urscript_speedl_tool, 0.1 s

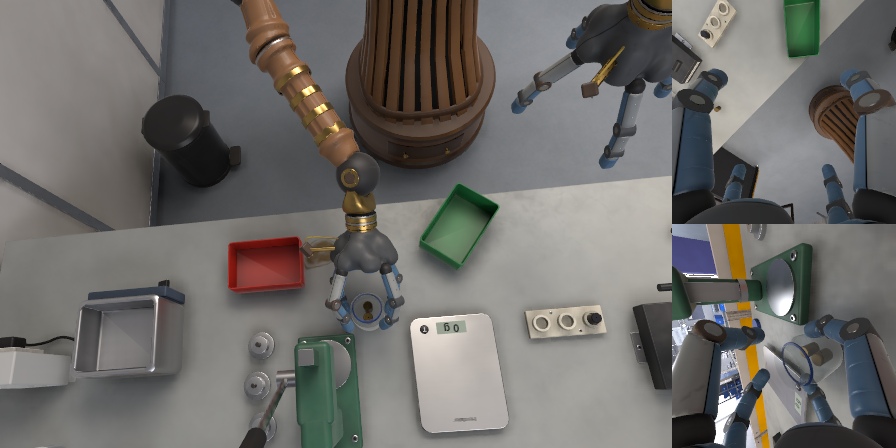R -30 943 133, 2 55 -83, 70 59 41, 86, tips 0 -50 177, 56 -5 178, -5 56 178, -45 0 176. L 339 673 432, 0 100 0, -100 0 -7, 195, tips 0 110 179, 110 0 179, 0 -110 179, -110 0 179. Camera 1018, -9 94 33, 100 10 0

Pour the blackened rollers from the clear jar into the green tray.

speedl(in_tool([0.007, 0.008, -0.006, 0.00, 0.00, 0.00]), a=5) # right
rq_move(164) # right
set_thumb([0.000, 0.000, 0.000]) # right
set_index([0.000, 0.000, 0.000]) # right
set_middle([0.000, 0.000, 0.000]) # right
set_ring([-0.014, 0.000, -0.003]) # right
speedl(in_tool([0.000, 0.000, 0.000, 0.00, 0.00, 0.00]), a=5) # left
rq_move(0) # left
set_thumb([0.000, 0.000, 0.000]) # left
set_index([0.000, 0.000, 0.000]) # left
set_middle([0.000, 0.000, 0.000]) # left
set_ring([0.000, 0.000, 0.000]) # left
